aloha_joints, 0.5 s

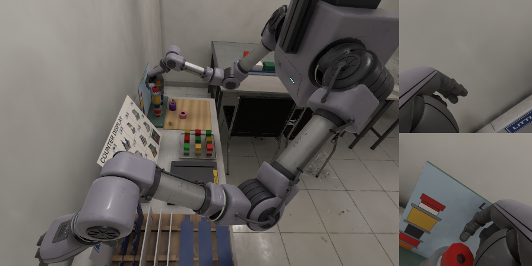R joints 20 19 88 14 -72 9, 586 -414 1035, 0 0 -100, 99 -16 0, 35, tips 15 13 124, 24 82 125, 5 43 74, -11 40 66, -27 37 60. L joints 33 27 88 29 -84 -1, 615 441 1146, 0 -2 -100, -100 1 0, 96, tips 15 12 123, 26 -105 124, 5 -106 125, -16 -106 122, -40 -102 103. Torso joints 625. Base. Camera 402 605 1633, -7 -73 -68, -100 3 7
[0.575, 0.473, 1.533, 0.499, -1.462, -0.012, 1.00, 0.015, 0.012, 0.123, 0.026, -0.105, 0.124, 0.005, -0.106, 0.125, -0.016, -0.106, 0.122, -0.040, -0.102, 0.103, 0.352, 0.336, 1.542, 0.237, -1.252, 0.152, 0.36, 0.015, 0.013, 0.124, 0.024, 0.082, 0.125, 0.005, 0.043, 0.074, -0.011, 0.040, 0.066, -0.027, 0.037, 0.060, 0.625, 0.000, 0.000, 0.000]

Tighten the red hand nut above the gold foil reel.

[0.573, 0.474, 1.534, 0.499, -1.463, -0.012, 1.00, 0.015, 0.012, 0.123, 0.026, -0.105, 0.124, 0.005, -0.106, 0.125, -0.016, -0.106, 0.122, -0.040, -0.102, 0.103, 0.351, 0.329, 1.545, 0.212, -1.257, 0.182, 0.09, 0.015, 0.018, 0.124, 0.022, 0.064, 0.126, 0.005, 0.043, 0.074, -0.012, 0.040, 0.065, -0.027, 0.037, 0.059, 0.625, 0.000, 0.000, 0.000]
